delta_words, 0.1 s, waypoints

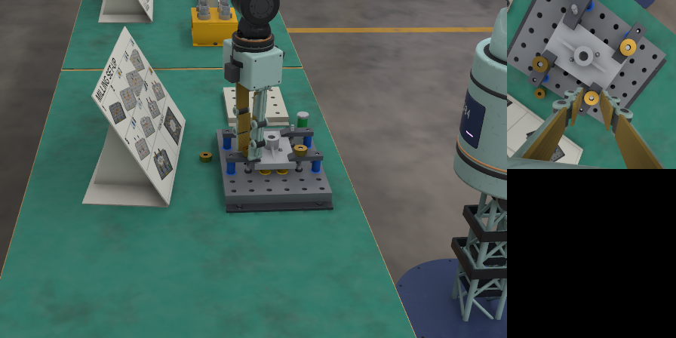R 18 809 1495, 0 100 0, 54 0 -84, 38. Camera 904, 2 50 86, 100 -3 0

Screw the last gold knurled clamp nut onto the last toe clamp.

R left 2 up 25 away 3 tipaway 0
